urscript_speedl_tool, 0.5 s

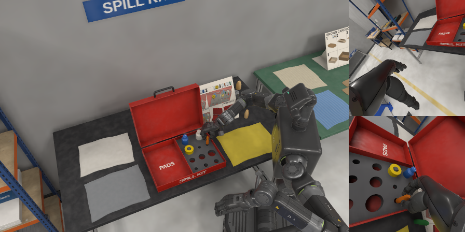R 136 1388 1156, 2 100 3, -98 1 22, 9, tips 15 33 125, 24 58 125, 6 56 125, -10 43 56, -22 42 51. L 184 1147 562, 0 100 0, 98 0 -19, 96, tips 15 12 123, 21 -106 124, 4 -106 125, -13 -107 122, -28 -104 102. Base. Camera 1484, -4 71 70, 100 5 0

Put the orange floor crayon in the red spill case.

speedl(in_tool([0.002, 0.000, 0.023, 0.00, -0.01, 0.00]), a=5) # right
rq_move(255) # right
set_thumb([0.000, 0.000, 0.000]) # right
set_index([0.000, 0.000, 0.000]) # right
set_middle([0.000, 0.000, 0.000]) # right
set_ring([0.000, 0.000, 0.000]) # right
set_little([0.000, 0.000, 0.000]) # right
speedl(in_tool([0.000, 0.000, 0.000, 0.00, 0.00, 0.00]), a=5) # left
rq_move(0) # left
set_thumb([0.000, 0.000, 0.000]) # left
set_index([0.000, 0.000, 0.000]) # left
set_middle([0.000, 0.000, 0.000]) # left
set_ring([0.000, 0.000, 0.000]) # left
set_little([0.000, 0.000, 0.000]) # left
set_base([0.000, 0.000, 0.000])
